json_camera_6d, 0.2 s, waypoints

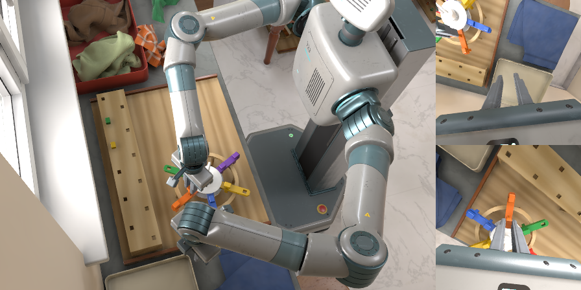R -84 131 1396, -8 46 89, -68 -67 29, 15. L -64 281 1176, -8 46 89, 67 68 -29, 28. Base. Camera 1465, 7 -46 -89
{"right": {"position": [-0.084, 0.131, 1.396], "rotation": [-0.725, 0.585, -0.363, -0.685, -0.670, 0.287], "gripper": 0.015}, "left": {"position": [-0.064, 0.281, 1.176], "rotation": [0.735, -0.574, 0.360, 0.673, 0.679, -0.292], "gripper": 0.028}, "base": [0.000, 0.000, 0.000]}

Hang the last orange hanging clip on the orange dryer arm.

{"right": {"position": [-0.087, 0.143, 1.421], "rotation": [-0.725, 0.585, -0.363, -0.685, -0.670, 0.287], "gripper": 0.000}, "left": {"position": [-0.064, 0.280, 1.176], "rotation": [0.736, -0.574, 0.360, 0.673, 0.679, -0.293], "gripper": 0.028}, "base": [0.000, 0.000, 0.000]}
